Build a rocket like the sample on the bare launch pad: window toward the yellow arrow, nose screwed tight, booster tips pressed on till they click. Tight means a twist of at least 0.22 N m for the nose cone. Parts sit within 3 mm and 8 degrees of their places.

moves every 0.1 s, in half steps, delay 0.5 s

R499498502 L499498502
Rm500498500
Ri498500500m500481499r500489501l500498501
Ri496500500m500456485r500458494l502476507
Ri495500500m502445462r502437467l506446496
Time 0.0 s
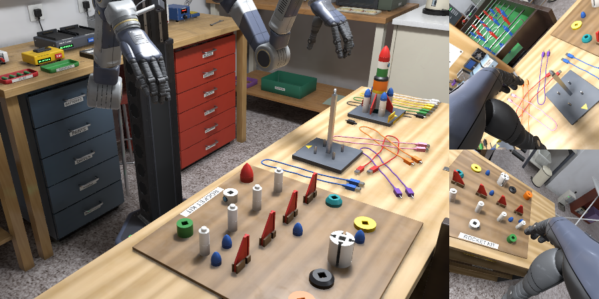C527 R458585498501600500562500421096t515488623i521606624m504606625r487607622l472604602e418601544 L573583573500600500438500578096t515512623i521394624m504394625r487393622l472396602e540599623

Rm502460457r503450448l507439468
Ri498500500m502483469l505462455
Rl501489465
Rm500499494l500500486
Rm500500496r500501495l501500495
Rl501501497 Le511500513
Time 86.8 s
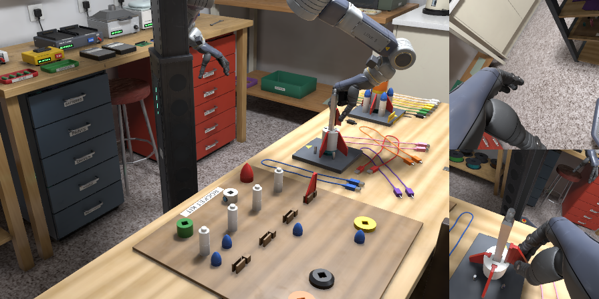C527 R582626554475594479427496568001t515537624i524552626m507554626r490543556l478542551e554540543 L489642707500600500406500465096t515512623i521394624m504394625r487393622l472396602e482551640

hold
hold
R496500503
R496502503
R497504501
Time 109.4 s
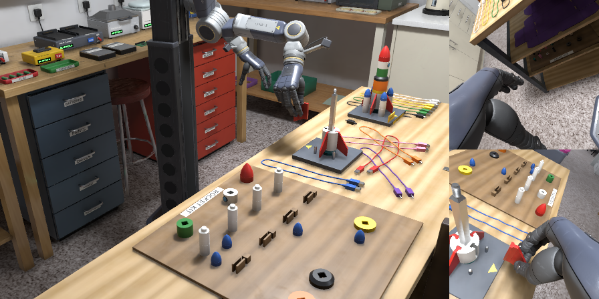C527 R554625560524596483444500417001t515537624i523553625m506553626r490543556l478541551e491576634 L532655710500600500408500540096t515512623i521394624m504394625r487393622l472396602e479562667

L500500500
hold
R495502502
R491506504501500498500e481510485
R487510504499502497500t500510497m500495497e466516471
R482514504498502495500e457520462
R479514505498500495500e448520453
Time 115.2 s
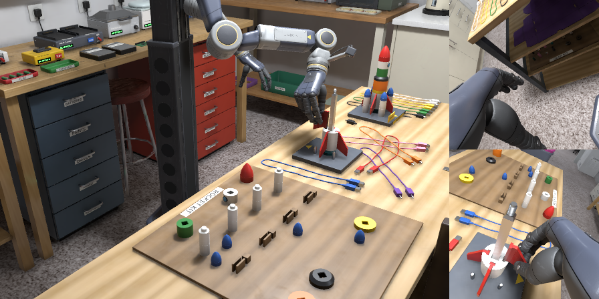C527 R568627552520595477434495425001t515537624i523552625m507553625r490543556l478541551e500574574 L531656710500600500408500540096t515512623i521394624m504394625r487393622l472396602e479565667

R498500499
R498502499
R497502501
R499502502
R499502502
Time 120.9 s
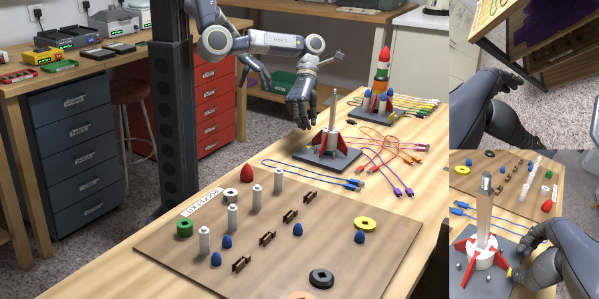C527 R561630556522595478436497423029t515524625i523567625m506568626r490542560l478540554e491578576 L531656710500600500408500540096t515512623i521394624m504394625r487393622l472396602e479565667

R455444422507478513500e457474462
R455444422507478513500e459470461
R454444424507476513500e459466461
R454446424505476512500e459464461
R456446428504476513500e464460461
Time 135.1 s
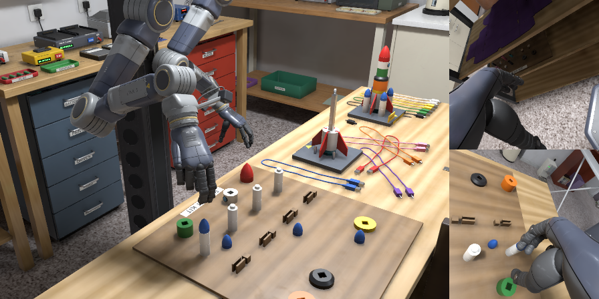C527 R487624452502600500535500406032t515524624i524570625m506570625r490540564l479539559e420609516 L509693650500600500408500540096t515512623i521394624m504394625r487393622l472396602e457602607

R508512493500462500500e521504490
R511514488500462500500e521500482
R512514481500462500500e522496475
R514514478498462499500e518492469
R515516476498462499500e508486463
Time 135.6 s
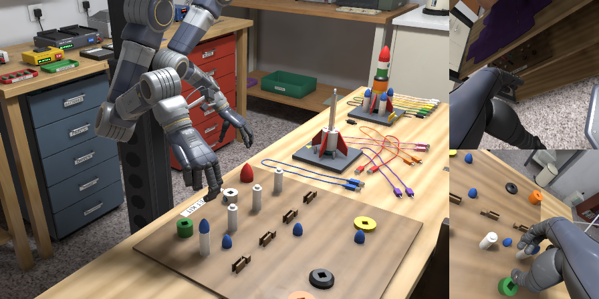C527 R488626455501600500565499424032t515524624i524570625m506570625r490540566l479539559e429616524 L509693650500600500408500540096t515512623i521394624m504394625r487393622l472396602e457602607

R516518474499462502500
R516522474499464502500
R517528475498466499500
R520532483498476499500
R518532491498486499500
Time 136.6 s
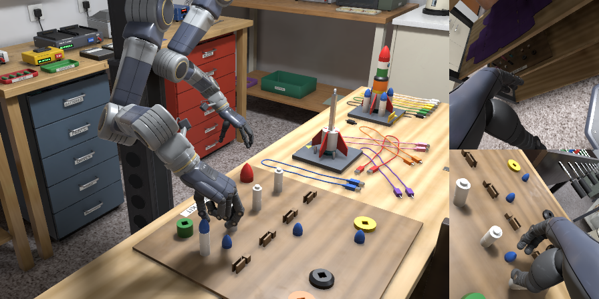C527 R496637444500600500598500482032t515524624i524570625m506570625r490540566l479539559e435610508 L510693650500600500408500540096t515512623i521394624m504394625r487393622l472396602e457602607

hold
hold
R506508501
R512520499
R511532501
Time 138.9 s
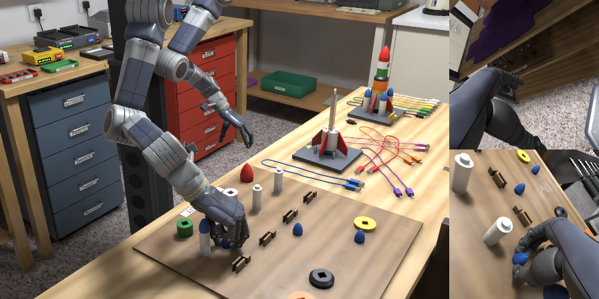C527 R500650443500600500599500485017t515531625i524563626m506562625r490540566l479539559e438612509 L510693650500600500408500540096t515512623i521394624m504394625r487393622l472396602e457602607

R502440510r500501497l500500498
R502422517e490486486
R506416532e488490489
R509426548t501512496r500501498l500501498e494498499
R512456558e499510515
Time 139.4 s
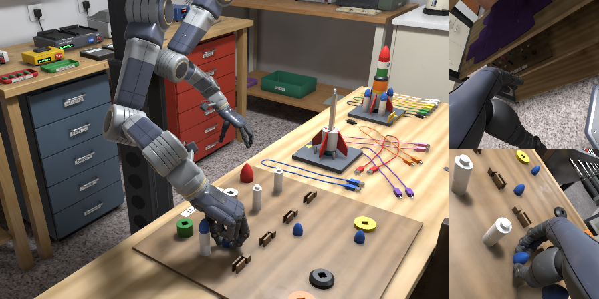C527 R500647443500600500599500485014t515533624i524562625m506561625r490540560l479539555e437611509 L510693650500600500408500540096t515512623i521394624m504394625r487393622l472396602e457602607

R513486561
R508512540r499501499l500501499
R503524515
R500520504
hold
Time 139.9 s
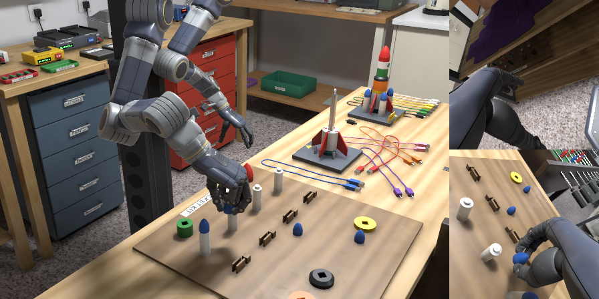C527 R501629449500600500599500485014t515533624i524562625m506561625r490541558l479540552e436610507 L510693650500600500408500540096t515512623i521394624m504394625r487393622l472396602e457602607

hold
hold
hold
R499504502499500497500t502517494i498490497m499492496r500501500
R497510501496500495500t502521492i498489496m499490495
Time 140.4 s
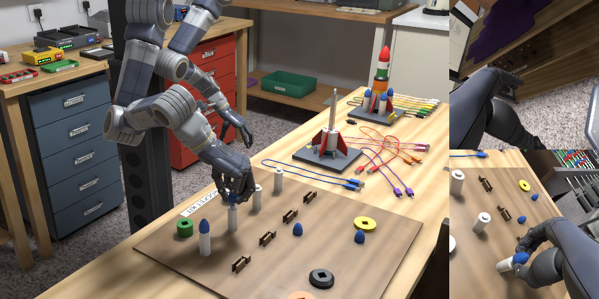C527 R503631457500600500599500485014t515533624i524562625m506561625r490542556l478541551e436614513 L510693650500600500408500540096t515512623i521394624m504394625r487393622l472396602e457602607

R496512503i498488496
R498510504m500490496
R499510502
R499512502
R499514502
R499516502
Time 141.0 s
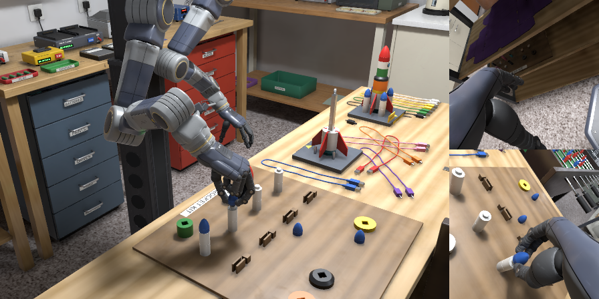C527 R503633457502600499599498485013t515534624i524562625m506561624r490543556l478541551e437614515 L510693650500600500408500540096t515512623i521394624m504394625r487393622l472396602e457602607

R501520503
R501520503
R499518502
hold
R499518502
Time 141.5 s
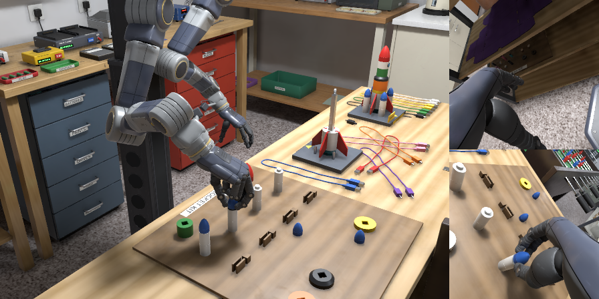C527 R503635457502600498599497485012t515534623i524561625m506561625r490543556l478541551e437615517 L509693650500600500408500540096t515512623i521394624m504394625r487393622l472396602e457602607

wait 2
R499508502t501511497i499495499m500495499
R499502502t501500500i500499500m500499500
R499500502t500498500i500501500m500501500
R499498502t500498500i500502500m500503500
R499484502t500497500i500504500m500504500
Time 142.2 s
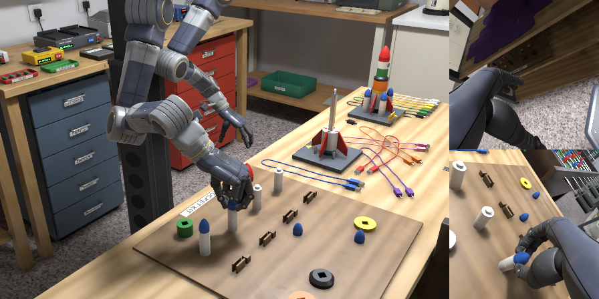C527 R503636457503600497599496485012t514533623i524560625m506560624r490543556l478541551e437616518 L509693650500600500408500540096t515512623i521394624m504394625r487393622l472396602e457602607

R501464503t500494500i500507500m500507500r500499502l500499501
R515448501i500507500m500507501r500497503l501498505
R535448498t501495500r500498506l500499504
R561480496502500501500r500499504l500499503e515476454
R580514494l501499504
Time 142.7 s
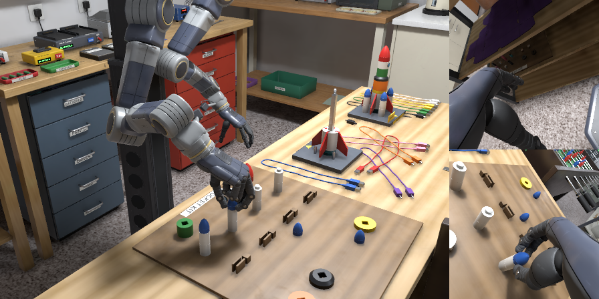C527 R503635457502600498599498485017t514530624i524563625m506563624r490543556l478541551e437616517 L510693650500600500408500540096t515512623i521394624m504394625r487393622l472396602e457602607

R590530493501500503500r500500502l501499504
R590534493r500500502
R582536493r500500502
R571538494500500500500r500500502l500500501
R547536497r500500502
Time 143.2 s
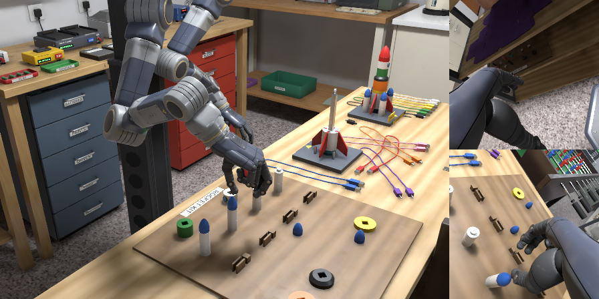C527 R513627456501600499599499485032t515524624i524571625m506570625r490540562l478539555e439611508 L509693650500600500408500540096t515512623i521394624m504394625r487393622l472396602e457602607

R525532500r500500502
R511518501
hold
R499500502
hold
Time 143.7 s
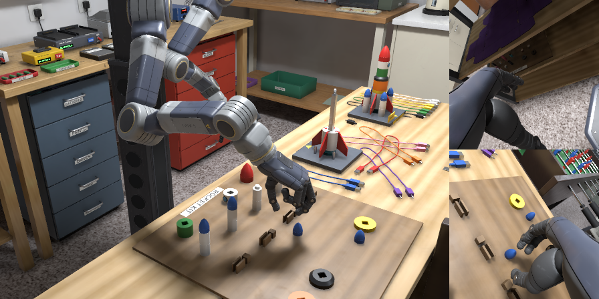C527 R535638453499600501599501485032t515523624i524571625m506570625r490540565l478539559e451607500 L510693650500600500408500540096t515512623i521394624m504394625r487393622l472396602e457602607

hold
hold
R506508501
R512518499
R511528501
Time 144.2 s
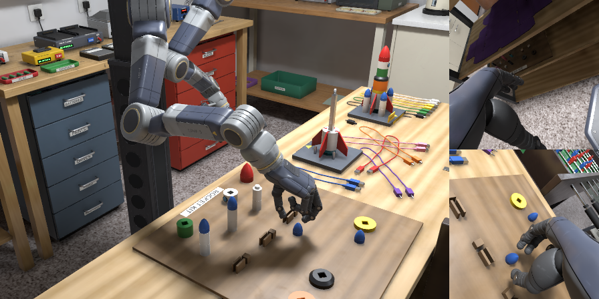C527 R537640453500600500599500485032t515523624i524571625m506570625r490540566l478539559e452607500 L510693650500600500408500540096t515512623i521394624m504394625r487393622l472396602e457602607

R504534500e500502504
R501530503e497502505
R499520502
R499510502
hold
hold
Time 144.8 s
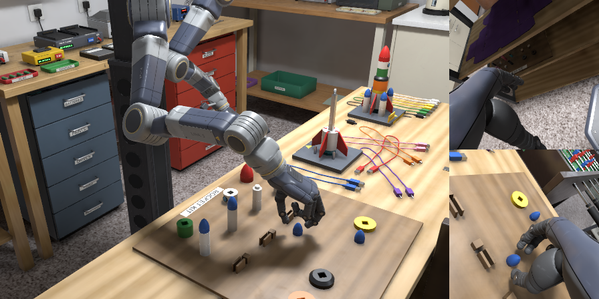C527 R539644452500600500599500485032t515523624i524571625m506570625r490540566l478539559e454607500 L510693650500600500408500540096t515512623i521394624m504394625r487393622l472396602e457602607

hold
R498498504
hold
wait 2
Rt500507500i499491500m500492500
Rt500511500i499488500m500488500
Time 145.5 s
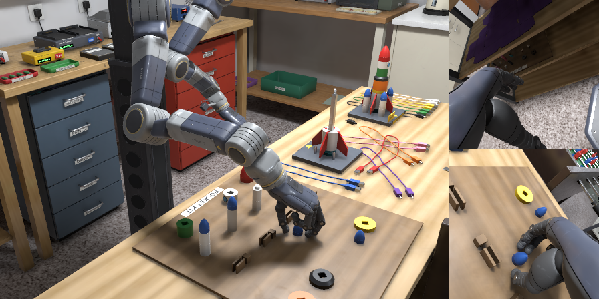C527 R539650452500600500599500485032t515523624i524571625m506570625r490540566l478539559e453608501 L510693650500600500408500540096t515512623i521394624m504394625r487393622l472396602e457602607

Ri500488500m500489500
Ri500494500
Rt500501499i500498499m500499499
Rt501507498i499497498m500498498r500500498l501501498
Rt501512496i499495497m500496497r500500497
R499496502t501513496r500500497l501500497
R499480502i499493498m500494498r500500497l501500497
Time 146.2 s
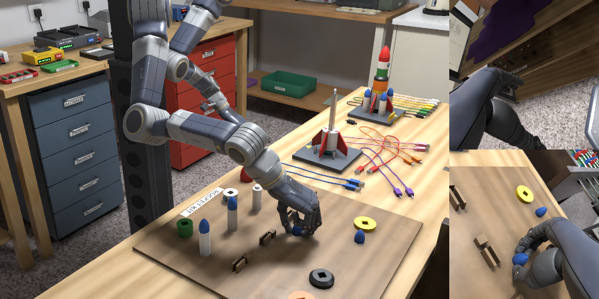C527 R539650453500600500599500485016t515530624i524561626m506561626r490540566l478539559e453608501 L510693650500600500408500540096t515512623i521394624m504394625r487393622l472396602e457602607

R498462504r500500497
R490442515r500500497l500500498
R478432529t502511497r500500497l500500498
R460440547
R448454561r500501497l500501498
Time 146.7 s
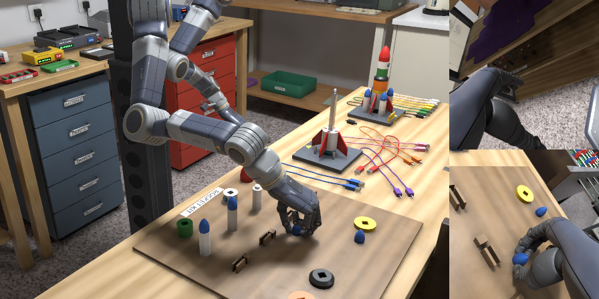C527 R539650453500600500599500485014t515531624i524561625m506560625r490540563l479539557e453608501 L510693650500600500408500540096t515512623i521394624m504394625r487393622l472396602e457602607

R444460568e463526541
R443464570e466524543
R445474566t501512497r500501499l500501499
R451488560
R468508540
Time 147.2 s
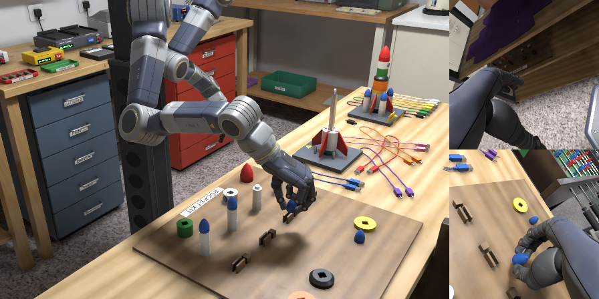C527 R534636458500600500599500485014t515531624i524560625m507560625r490540559l479539554e450609503 L510693650500600500408500540096t515512623i521394624m504394625r487393622l472396602e457602607

R486522518r499501499l500501499
R497520505
hold
hold
hold
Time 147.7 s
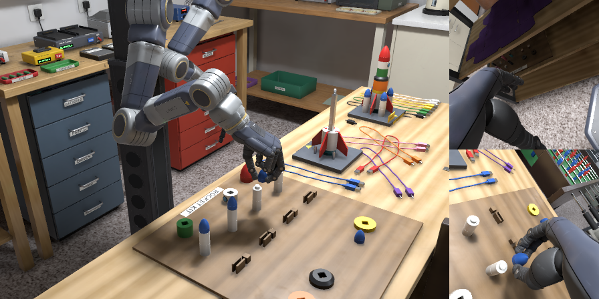C527 R520628475501600500599499485014t515531624i524560625m507560625r490542557l478541552e442616517 L510693650500600500408500540096t515512623i521394624m504394625r487393622l472396602e457602607

hold
R501504503497500501500t502518494i498490497m499492497r500501500
R501510503495500502500t503521492i497489496m499490495
R501512503496500500500t503522492i497488496
R499510502
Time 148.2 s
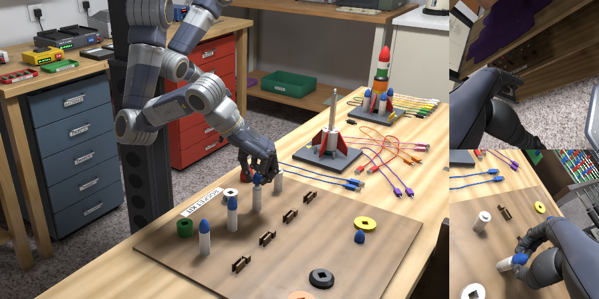C527 R518631477500600500599500485014t515531624i524560625m507560625r490542556l478542551e442618521 L510693650500600500408500540096t515512623i521394624m504394625r487393622l472396602e457602607

R498510504i498487496m500490496
R498512504
R499514502
R499518502
R499520502
R499520502
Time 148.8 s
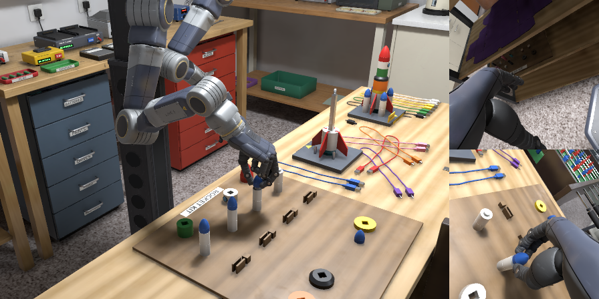C527 R518634477500600498599500485013t516532624i524560625m506559625r490543556l478542551e442619524 L510693650500600500408500540096t515512623i521394624m504394625r487393622l472396602e457602607

R498520504501500503500
hold
hold
hold
hold
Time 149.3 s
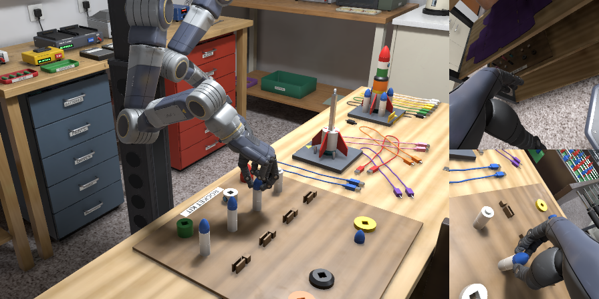C527 R519636477500600497599499485012t516532624i524559626m507559625r490543556l478542551e442620525 L509693650500600500408500540096t515512623i521394624m504394625r487393622l472396602e457602607

R499510502t501511497i499494498m500495498
R499502502t500499500i500499500m500499500
R499500502t500499500i500501500m500501500
R499498502t500498500i500503500m500503500
R498482504t500497500i500504500m500504500 L499500502
R500462500t500493500i500510500m500509500r500499502l500499501
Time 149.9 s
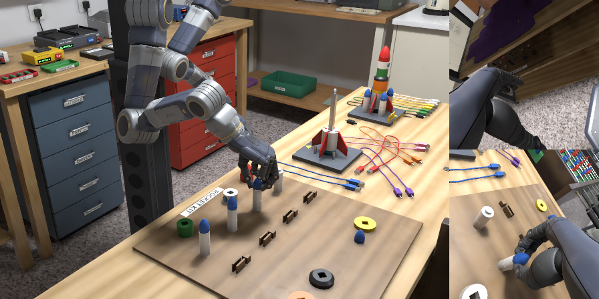C527 R519636477501600496599499485012t516532624i524559626m507559624r490543556l478542551e443620526 L509693650500600500408500540096t515512623i521394624m504394625r487393622l472396602e457602607

R515446492500502500500t500493500i499509499m500508500r500500504l501497503e498478443
R534446482500506500500t500497500r500499504l500499504e507468427
R558474467500510500500i499502500m500502501l500499503
R575504456501512498500r500497504l501499505
R584518451501512498500i500499500r500498504
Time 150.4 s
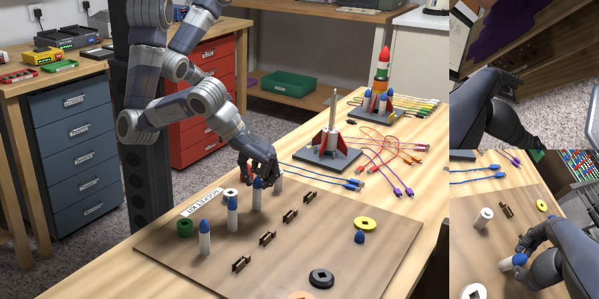C527 R518633477499600497599500485020t515528624i525563626m507563625r490543556l478542551e442619524 L510693650500600500408500540096t515512623i521394624m504394625r487393622l472396602e457602607

R584518451501514498500r500499505l501500504
R584518451501514498500r500500502l500500502
R584520451499514497500r500500502e554464461
R581520452499514497500
R581520452499514497500
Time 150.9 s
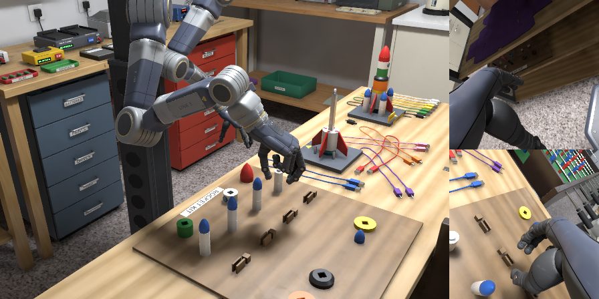C527 R532627469499600498597501477032t515523624i523571625m507570626r490540562l478539557e447612508 L510693650500600500408500540096t515512623i521394624m504394625r487393622l472396602e457602607

R578524455498512499500
R568530461498510499500
R548532473
R525530486
R507518495498502499500
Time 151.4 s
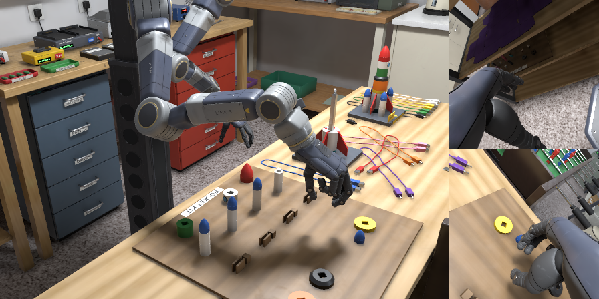C527 R555632455499600500594501466032t515523624i524570625m507570626r490540566l478539560e462602496 L510693650500600500408500540096t515512623i521394624m504394625r487393622l472396602e457602607

R500506500
hold
R498500504
hold
hold
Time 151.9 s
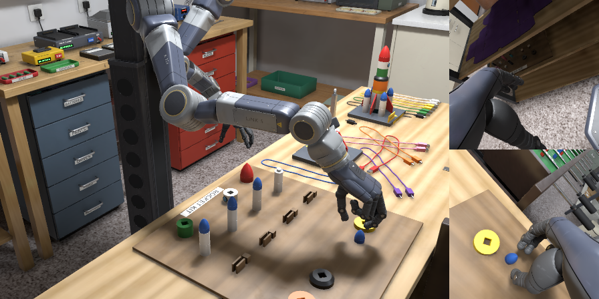C527 R569640447499600501592501460032t515523624i524570625m507570626r490540566l478539560e477594493 L510693650500600500408500540096t515512623i521394624m504394625r487393622l472396602e457602607

hold
R505508498
R511520497
R511530497
R505534498
R500528500
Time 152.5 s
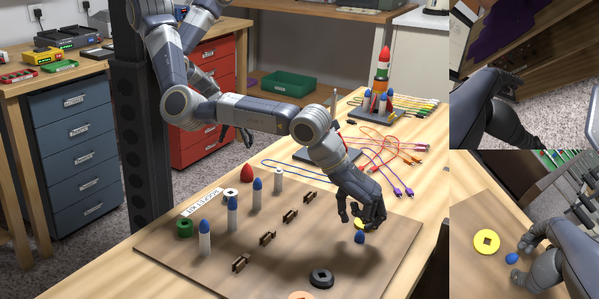C527 R569640447500600500592500460032t515523624i524570625m507570626r490540566l478539560e477594493 L510693650500600500408500540096t515512623i521394624m504394625r487393622l472396602e457602607

R498520504
R498510504
hold
hold
hold
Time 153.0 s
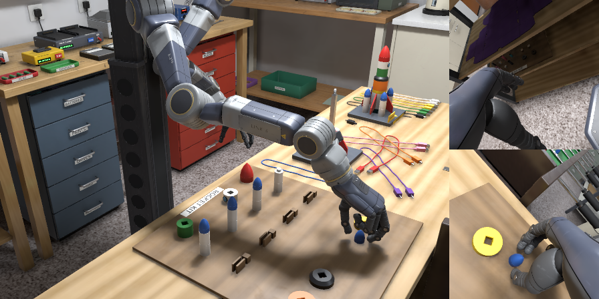C527 R571648445499600500592501460032t515523624i524570625m507570626r490540566l478539560e480594494 L510693650500600500408500540096t515512623i521394624m504394625r487393622l472396602e457602607

hold
Rt500507501i500493501m500491500
Rt500511501i500489501m500488500
Rt499511500i500489500m500492500
Rt500505499m500495499
Rt500504498i500497498r500500499
Rt501509497i499495498m499495498r500501498l500501498
Rt502515496i499494498m499494497r500500497l501500497
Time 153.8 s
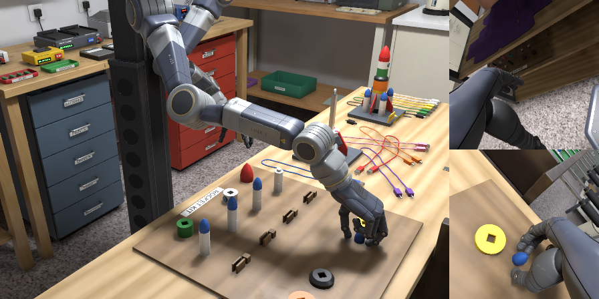C527 R571650445500600500592500460025t515526625i524567626m507565626r490540566l478539560e481594495 L510693650500600500408500540096t515512623i521394624m504394625r487393622l472396602e457602607

R499494502r500500497l501501497
R499474502i499493498r500500497l501501497
R499454502t501513496r500500497
R498446504r500500497l500500498e491488486
R498450504t501509497i498494498m500496498r500500497l500500498e494486486
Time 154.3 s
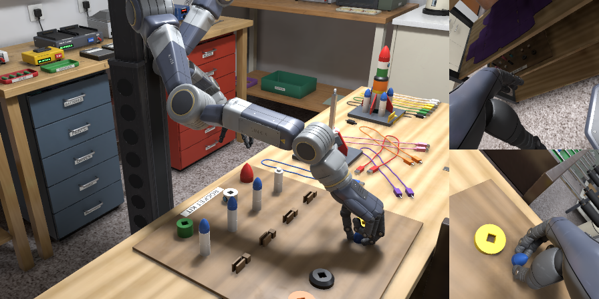C527 R571650445499600500592501460015t515530624i524561625m506560625r490540565l478539558e481594495 L510693650500600500408500540096t515512623i521394624m504394625r487393622l472396602e457602607

R499468502l500500498
Rr500501497l500501498
Rm500497499l500501498
hold
hold
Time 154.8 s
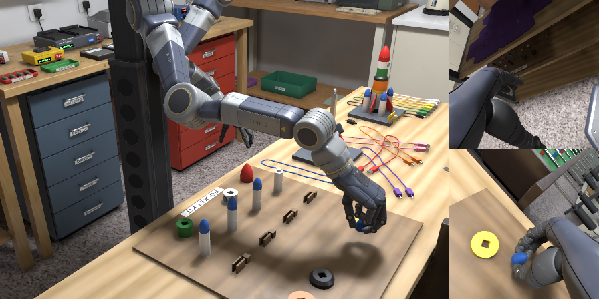C527 R571640445500600500592500460014t515531624i524561626m506559625r490540560l479540554e479592492 L510693650500600500408500540096t515512623i521394624m504394625r487393622l472396602e457602607

R499496502t500511498m500496499r500501499l500501499 L499498502
R499488502e500490500 L499490502e500490500
R498476504t500511497r500502499e500478500 L499480502e500478500
R498466504m500496498e499468502 L499470502e502468501
R498458504t501511496e500462500 L499460502e500460500
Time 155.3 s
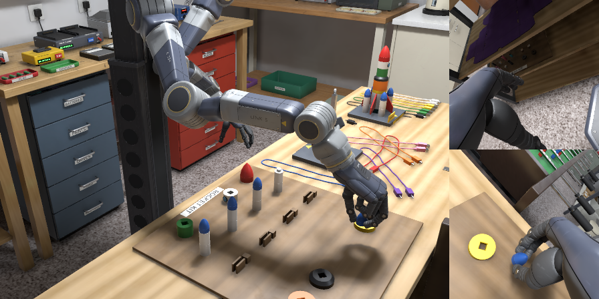C527 R571638445500600500592501460014t516531624i523561626m506559625r490541557l478541551e479592492 L510693650500600500408500540096t515512623i521394624m504394625r487393622l472396602e457602607

R501450503i499493498m500495498e501458498 L499452502e496456498
R499450502e501458498 L499452502e496458498
R499456502e500460500 L499458502e500460500
R499458502e500460500 L499462502e502460501
R499456502e500460500 L501460503e502460501
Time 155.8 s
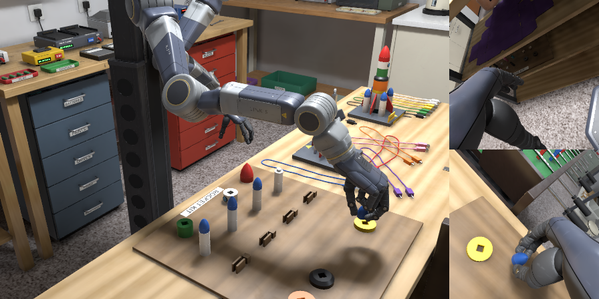C527 R571633445500600500592500460014t515531624i523561626m506560625r490543556l478542551e479588492 L510688650500600500408500540096t515512623i521394624m504394625r487393622l472396602e457598607

R498458504e500460500 L501462503e502462501
R499458502e500460500 L499460502e500460500
R499460502e502462501 L499462502e500460500
R499460502e502462501 L499464502e502462501
R498460504e500462500 L498462504e500462500
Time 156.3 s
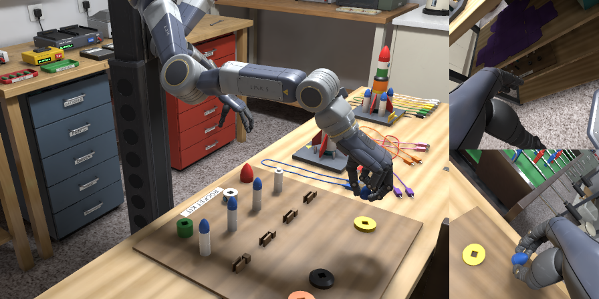C527 R571621445500600500592500460014t515531624i524561626m507559625r490543556l478542551e479577492 L509675649500600500408500540096t515512623i521394624m504394625r487393622l472396602e457586607

R500460504e500462500 L498460504e500462500
R500460504e500462500 L499464502e500462500
R499460502e500462500 L499464502e500462500
R499462502e500462500 L499464502e502462501
R499460502e500462500 L499460502e500460500
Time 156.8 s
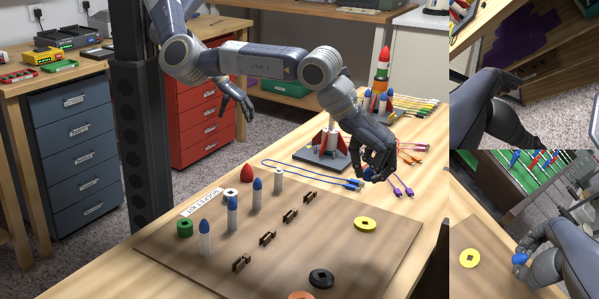C527 R571610445500600500592500460014t515531624i524561626m507559625r490543556l478542551e479566492 L510665650500600500408500540096t515512623i521394624m504394625r487393622l472396602e457576607

R498460504e502462501 L499462502e500462500
R498460504e500462500 L499464502e502462501
R498460504e500462500 L499464502e502462501
R499460502e502462501 L499462502e500462500
R499464502e501464503 L499466502e502464501
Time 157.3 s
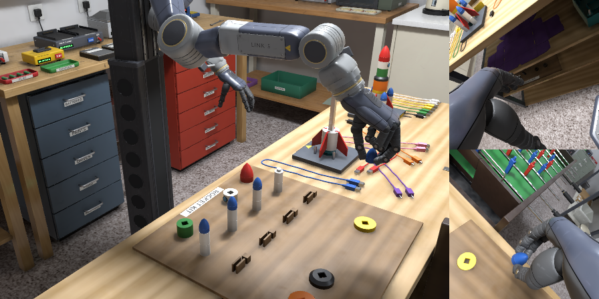C527 R571600445500600500592500460014t515531624i524561626m507559625r490543556l478542551e479556492 L510654650500600500408500540096t515512623i521394624m504394625r487393622l472396602e457566607

R498472504e501464503 L498474504e504468505
R498484504e501476503 L500486504e504478505
hold
R500498504
hold
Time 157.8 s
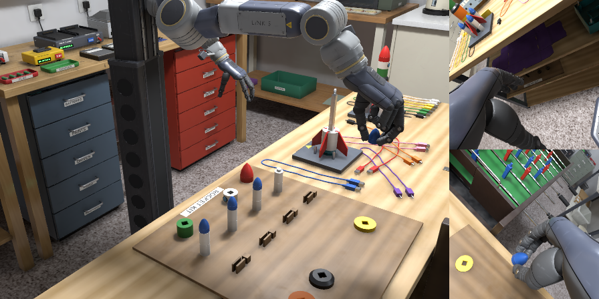C527 R571590445500600500592500460014t515531624i524561626m507559625r490543556l478542551e479545492 L510644649500600500408500540096t515512623i521394624m504394625r487393622l472396602e457555606

hold
hold
R486508518
R473520535
R458536555
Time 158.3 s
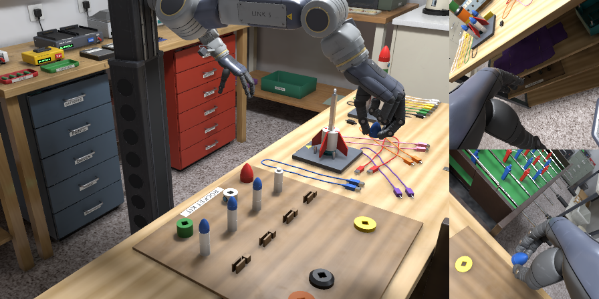C527 R571587445500600500592501460014t515531624i524561626m507559625r490543556l478542551e479540492 L510642650500600500408500540096t515512623i521394624m504394625r487393622l472396602e457551607

R449546568
R444552577t502512497m499495498
R443554579t502513497i499492498 L499500502
R443554579500500500500
R443554579m500494497e443550574
R443554579t501513496
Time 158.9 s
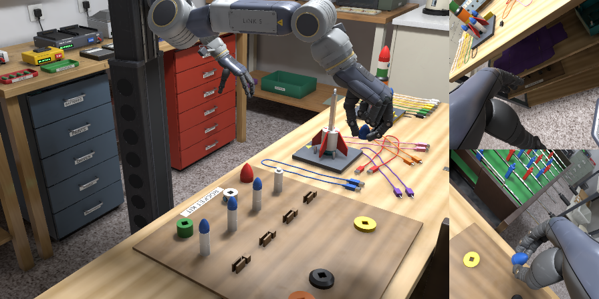C527 R566592452500600500592500460014t515531624i524561626m507559625r490543556l478542551e473547495 L510642650500600500408500540096t515512623i521394624m504394625r487393622l472396602e457551607

R442554576
R444554577500498500500
R444552577
R450554571
R457556561
